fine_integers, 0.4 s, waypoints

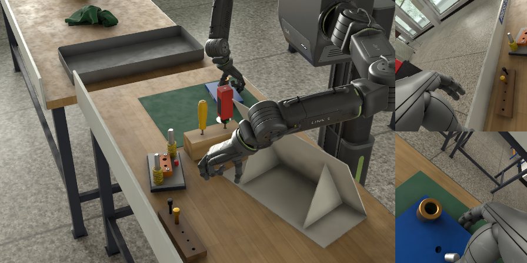R 191 -374 22, 21 0 -98, -98 0 -21, 70, tips 12 -2 104, 20 81 106, 6 81 106, -8 34 56, -18 32 50. L 523 446 296, -1 0 -100, -83 56 0, 56, tips 12 -5 105, 20 -74 106, 5 -74 106, -8 -34 56, -18 -33 50. Base. Camera 873 1370 1093, -25 -79 -56, -95 31 -1
19144,-37362,2223,-21075,21085,-2265,7037,1241,-222,10412,2019,8094,10567,560,8055,10555,-828,3392,5554,-1809,3250,4984,52330,44624,29569,14679,-27723,-40,5641,1248,-485,10470,2030,-7398,10567,543,-7373,10585,-809,-3378,5552,-1784,-3305,5003,0,0,0

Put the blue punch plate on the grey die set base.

19126,-37374,2173,-21076,21083,-2269,5953,1241,478,10512,2019,7694,10567,560,7655,10555,-829,3392,5565,-1768,3252,4952,52319,44635,29568,14679,-27718,-33,5658,1221,-441,10473,2028,-7416,10566,539,-7427,10586,-811,-3385,5490,-1736,-3327,4999,4,3,1
